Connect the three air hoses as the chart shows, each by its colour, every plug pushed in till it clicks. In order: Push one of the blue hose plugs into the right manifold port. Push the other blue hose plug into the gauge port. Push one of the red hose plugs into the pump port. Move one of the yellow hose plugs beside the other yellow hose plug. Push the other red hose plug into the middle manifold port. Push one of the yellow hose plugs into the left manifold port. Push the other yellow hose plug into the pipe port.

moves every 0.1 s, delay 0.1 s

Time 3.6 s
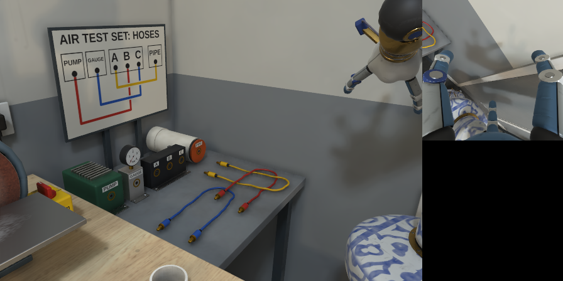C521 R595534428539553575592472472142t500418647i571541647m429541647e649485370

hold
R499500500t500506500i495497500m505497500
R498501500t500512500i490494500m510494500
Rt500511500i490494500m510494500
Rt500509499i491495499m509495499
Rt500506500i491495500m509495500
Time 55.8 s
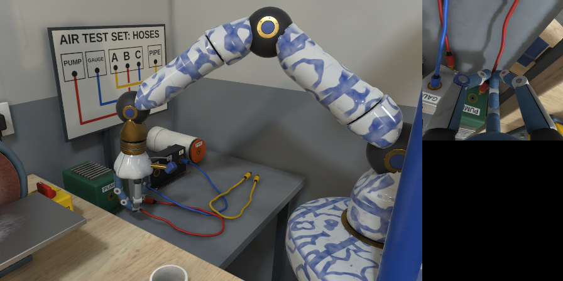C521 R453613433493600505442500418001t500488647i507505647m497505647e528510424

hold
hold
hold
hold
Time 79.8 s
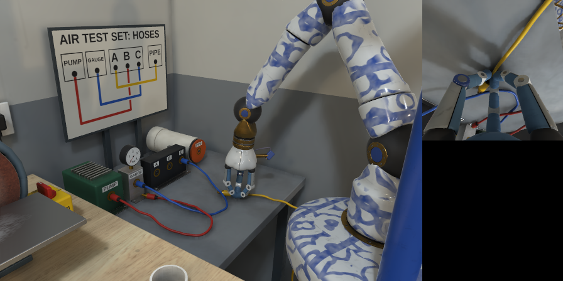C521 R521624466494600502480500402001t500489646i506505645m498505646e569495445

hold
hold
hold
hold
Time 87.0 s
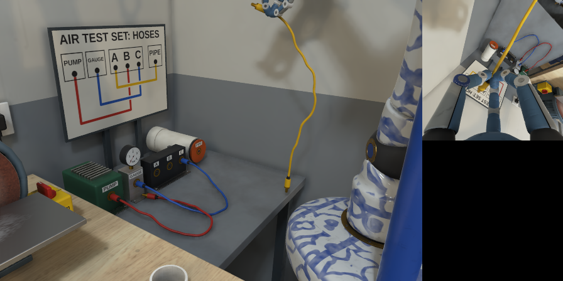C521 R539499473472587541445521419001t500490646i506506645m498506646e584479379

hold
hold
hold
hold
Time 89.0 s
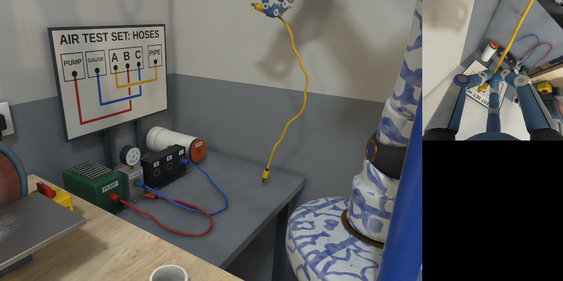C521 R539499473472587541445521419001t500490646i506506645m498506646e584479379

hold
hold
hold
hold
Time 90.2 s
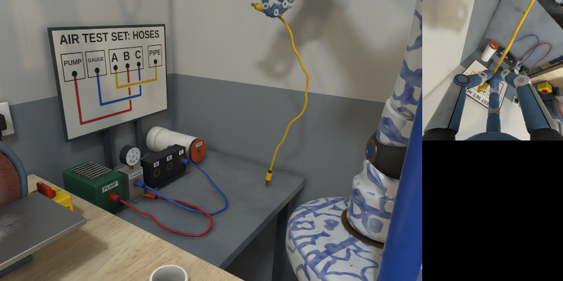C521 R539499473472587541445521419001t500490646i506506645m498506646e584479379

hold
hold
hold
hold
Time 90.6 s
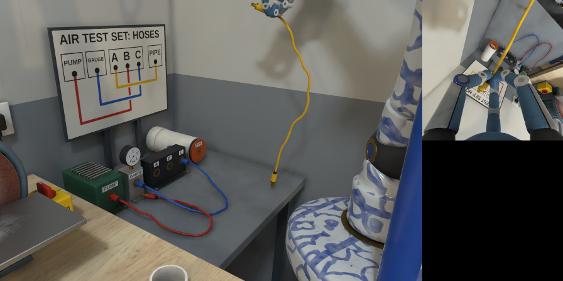C521 R539499473472587541445521419001t500490646i506506645m498506646e584479379

hold
hold
hold
hold
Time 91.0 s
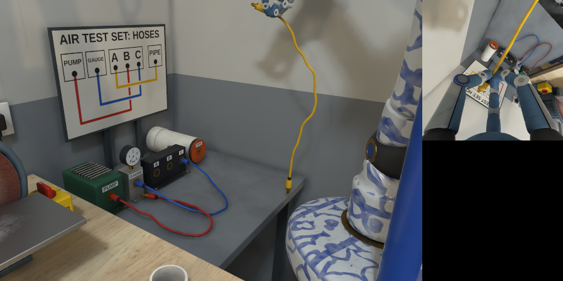C521 R539499473472587541445521419001t500490646i506506645m498506646e584479379

hold
hold
hold
hold
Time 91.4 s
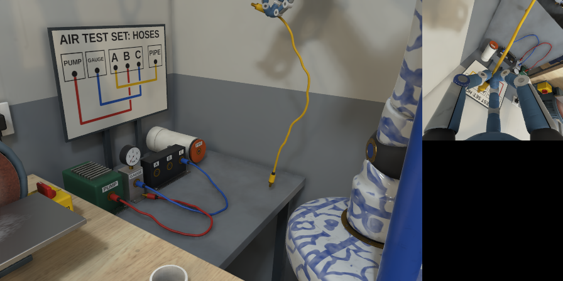C521 R539499473472587541445521419001t500490646i506506645m498506646e584479379

hold
hold
hold
hold
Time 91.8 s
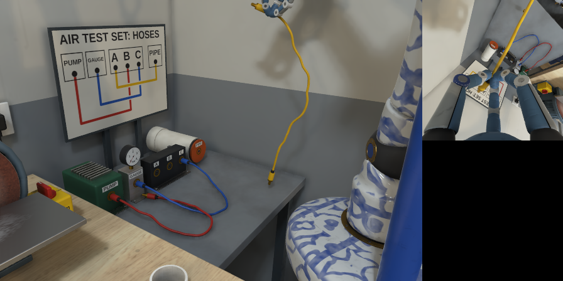C521 R539499473472587541445521419001t500490646i506506645m498506646e584479379

hold
hold
hold
hold
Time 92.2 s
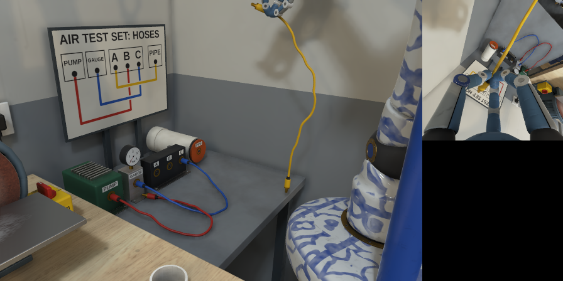C521 R539499473472587541445521419001t500490646i506506645m498506646e584479379

hold
hold
hold
hold
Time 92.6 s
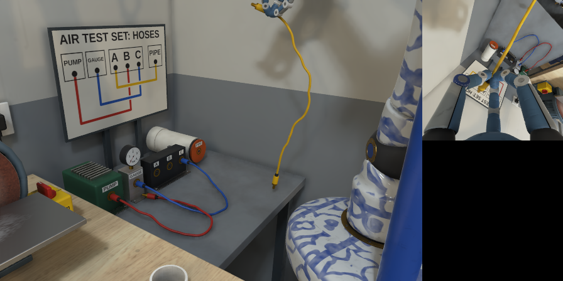C521 R539499473472587541445521419001t500490646i506506645m498506646e584479379

hold
hold
hold
hold
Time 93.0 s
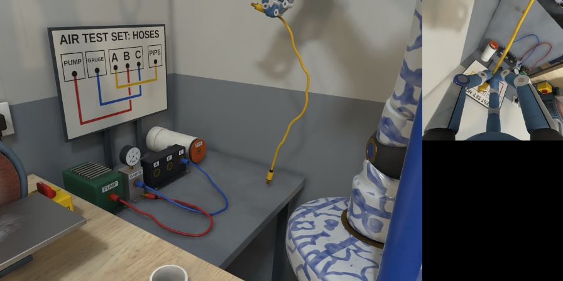C521 R539499473472587541445521419001t500490646i506506645m498506646e584479379

hold
hold
hold
hold
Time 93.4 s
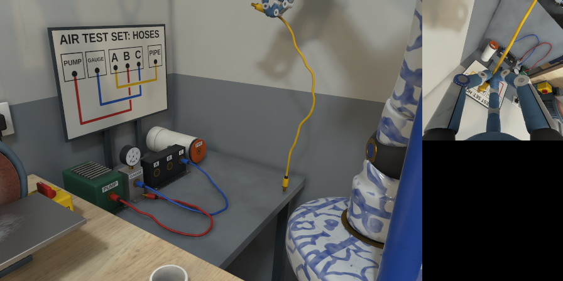C521 R539499473472587541445521419001t500490646i506506645m498506646e584479379

hold
hold
hold
hold
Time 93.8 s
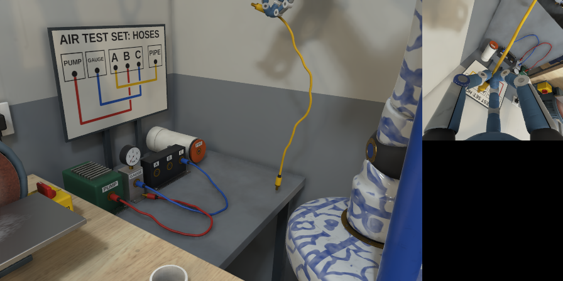C521 R539499473472587541445521419001t500490646i506506645m498506646e584479379

hold
hold
hold
hold
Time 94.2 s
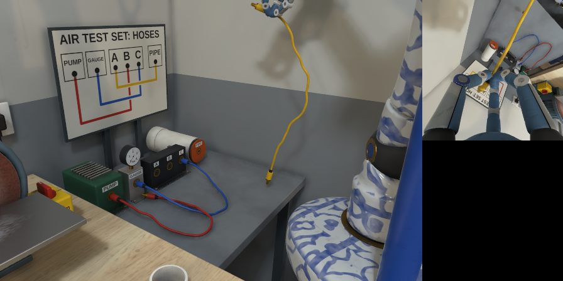C521 R539499473472587541445521419001t500490646i506506645m498506646e584479379

hold
hold
hold
hold
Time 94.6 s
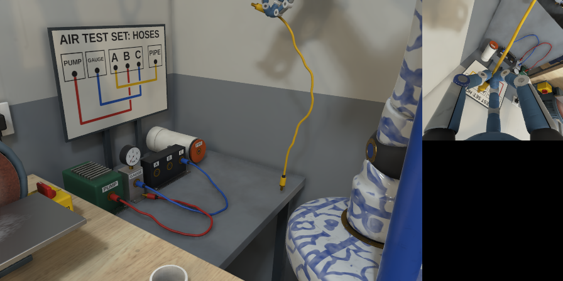C521 R539499473472587541445521419001t500490646i506506645m498506646e584479379

hold
hold
hold
hold
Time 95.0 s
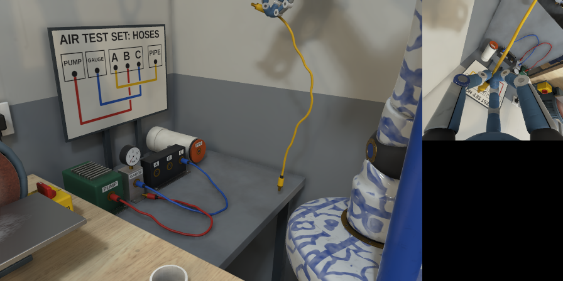C521 R539499473472587541445521419001t500490646i506506645m498506646e584479379

hold
hold
hold
hold
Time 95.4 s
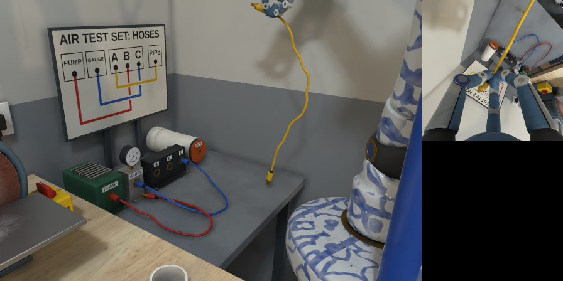C521 R539499473472587541445521419001t500490646i506506645m498506646e584479379

hold
hold
hold
hold
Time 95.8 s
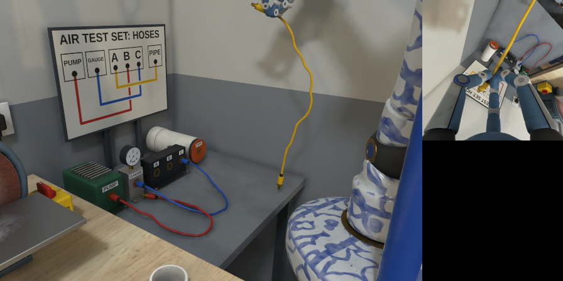C521 R539499473472587541445521419001t500490646i506506645m498506646e584479379

hold
hold
hold
hold
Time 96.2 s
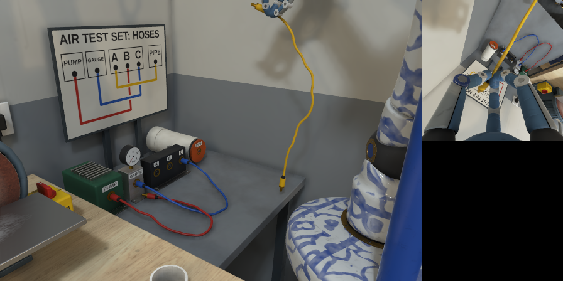C521 R539499473472587541445521419001t500490646i506506645m498506646e584479379

hold
hold
hold
hold
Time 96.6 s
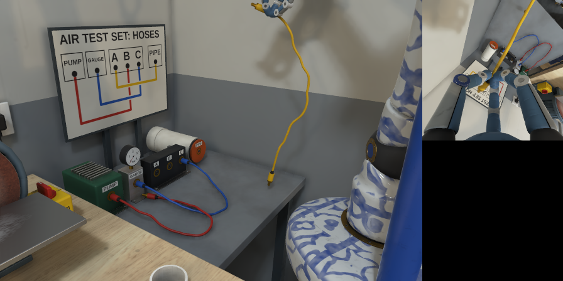C521 R539499473472587541445521419001t500490646i506506645m498506646e584479379

hold
hold
hold
hold
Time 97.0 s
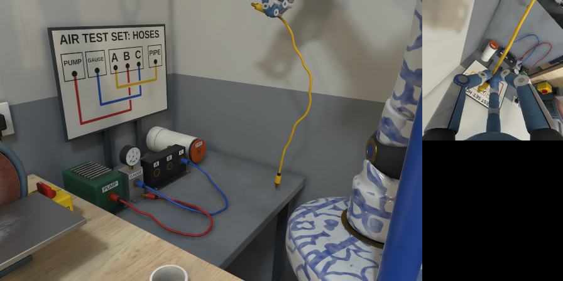C521 R539499473472587541445521419001t500490646i506506645m498506646e584479379

hold
hold
hold
hold
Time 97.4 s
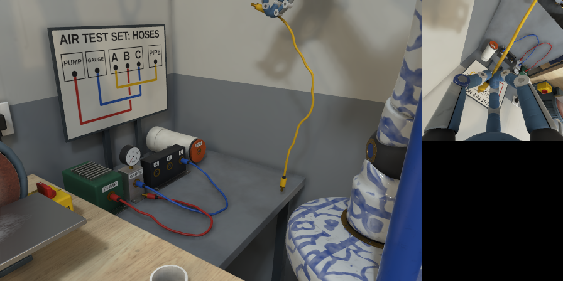C521 R539499473472587541445521419001t500490646i506506645m498506646e584479379

hold
hold
R496500508501500500500
R492501516502499500500
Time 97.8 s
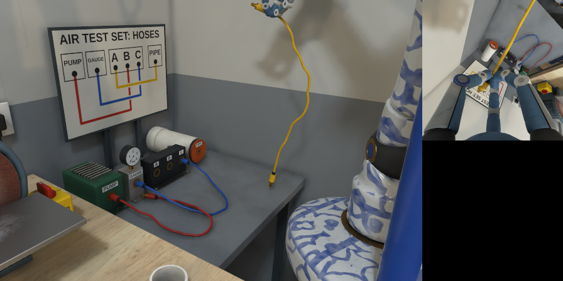C521 R538499474472587541445521419001t500490646i506506645m498506646e584479380

R488502524502499500500
R486501527502498500500
R486501529503498500500
R485501530503499500500
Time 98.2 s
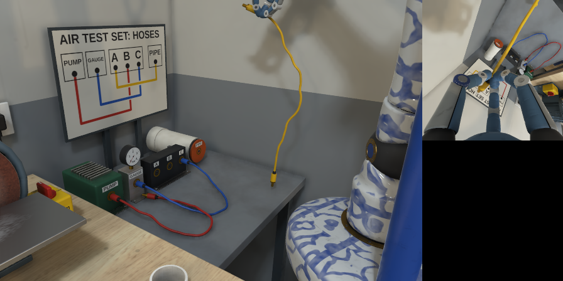C521 R533500486472586543447524418001t500490646i506506645m498506646e584477391

R485502529503499500500
R485502530504499500500
R485503530504499500500
R485504530504498500500
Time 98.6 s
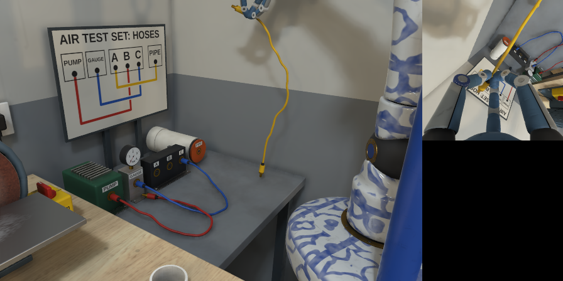C521 R527501497472584546449527419001t500490646i506506645m498506646e584477401

R486507531503499499500
R485508530504499499500
R485511530504499499500
R487515529504499498500
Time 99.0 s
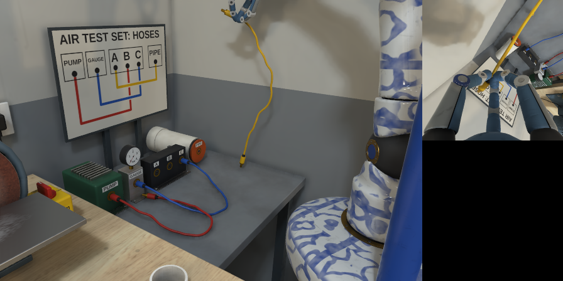C521 R521504510472582549451532419001t500490646i506506645m498506646e583479415

R488521526505500497500
R490526522505501496500
R495531514504501495500
R499536508504501494500
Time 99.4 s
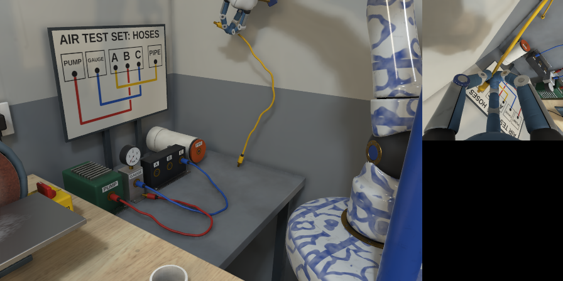C521 R516516522478581555453540421001t500490646i506506645m498506646e580483425

R502539501504502494500
R504539496503503494500
R504539494502503493500
R504539494501503493500
